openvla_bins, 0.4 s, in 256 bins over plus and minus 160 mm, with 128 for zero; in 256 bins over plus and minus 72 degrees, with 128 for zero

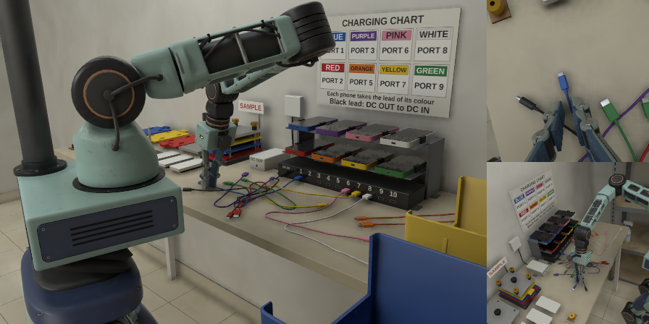R -99 54 1211, -16 86 49, 77 -20 61, 14. Base. Camera 417, -3 -96 -28

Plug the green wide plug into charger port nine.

131 113 125 128 126 127 26 128 128 128
